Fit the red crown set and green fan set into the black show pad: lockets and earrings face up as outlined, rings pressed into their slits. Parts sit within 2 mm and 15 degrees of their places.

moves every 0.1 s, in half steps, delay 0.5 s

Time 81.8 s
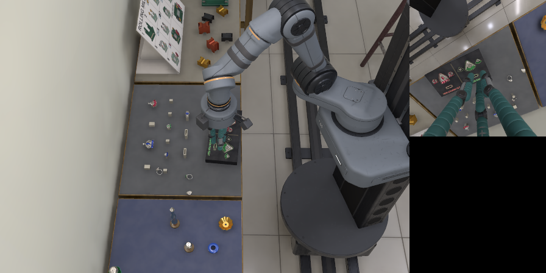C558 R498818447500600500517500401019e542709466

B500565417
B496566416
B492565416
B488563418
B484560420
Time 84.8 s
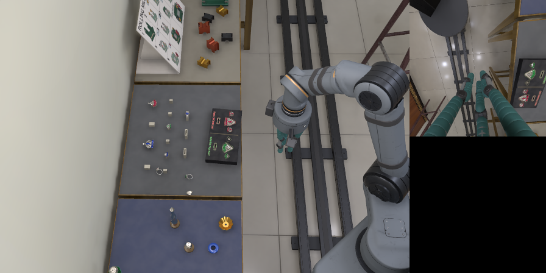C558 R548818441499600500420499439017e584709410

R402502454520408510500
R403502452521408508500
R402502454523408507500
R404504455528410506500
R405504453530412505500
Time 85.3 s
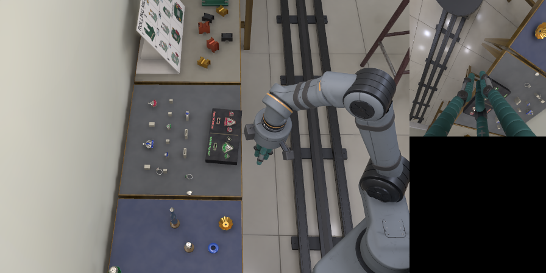C558 R528819432490599505476503403016e576710406

R408504454531414503500
R415504459529422503500
R440502473521446502500
R467500485512470502500
R489500496506488502500
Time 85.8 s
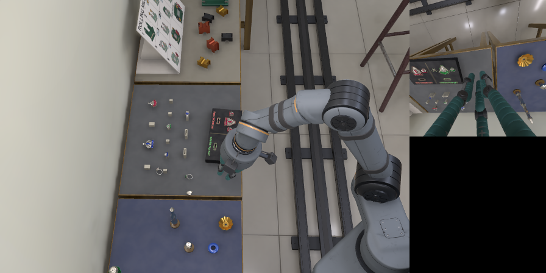C558 R501820420476597512557523421016e564712400

R498500499
hold
hold
hold
hold
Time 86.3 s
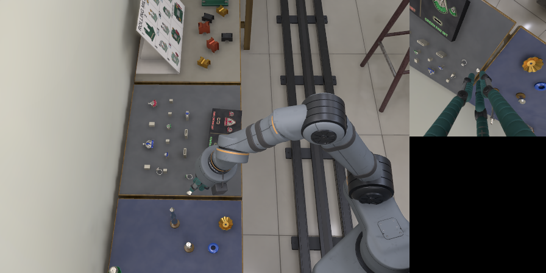C558 R482821411467593515589536473016e553715395

R497500503498502495500
R492500505494502487500
R484500509487502473500
R477502509482502463500
R476516508483500461500
R480530507485500466500
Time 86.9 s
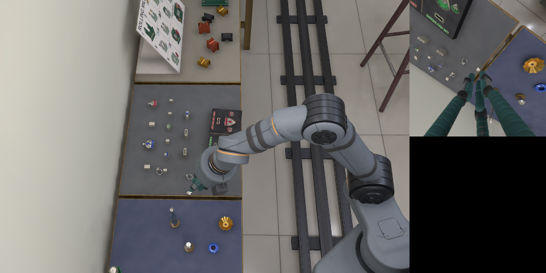C558 R482821411467593516590537475016e553715395

R490548505491500479500
R497556501497502492500
R500548500
R500532500
R500518500
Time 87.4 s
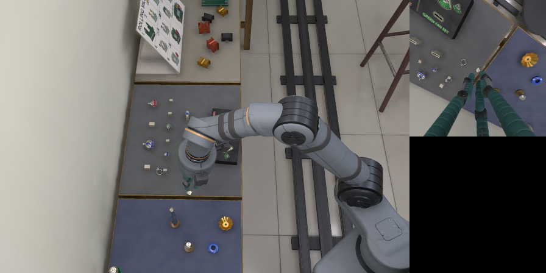C558 R478822413491599504595510470016e537723398

R500510500500500500492
R502506501
R500502500
hold
hold
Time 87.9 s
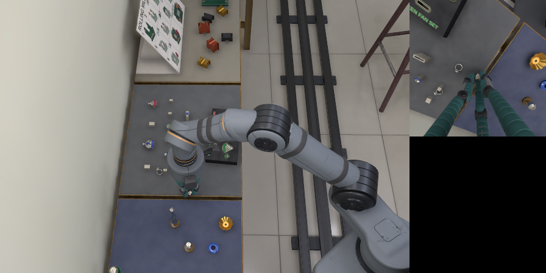C558 R476834413501600499595499469016e526732401

hold
hold
hold
R500492500
R500480500
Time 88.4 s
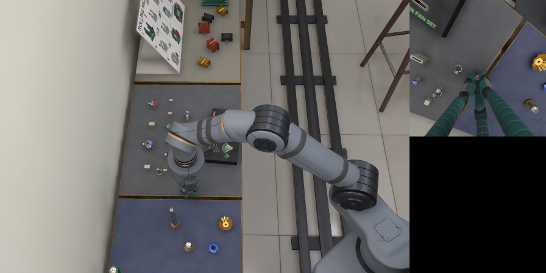C558 R476835413501600499595499469011e526733401

R500460500
R500442500
R502436501
R508442501
R534462500
R563480498
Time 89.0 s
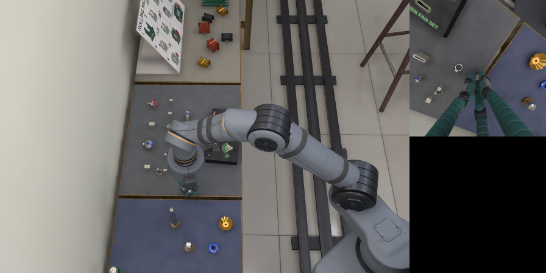C558 R476832413501600499595499469011e526732401

R586492499
R592498499
R574500498
R543500499
R518502498
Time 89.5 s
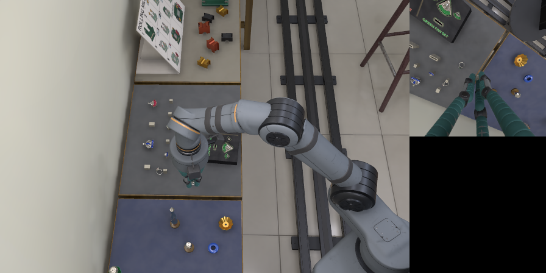C558 R481819413500600499595499469011e533724399

R504502500
hold
hold
B500500499
B500500492
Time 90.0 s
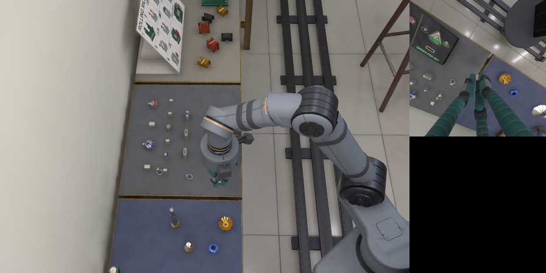C558 R499818413500600499595500469011e549716400

B498502479
B497503463
B495504449
B495504439
B494505432
B493504429
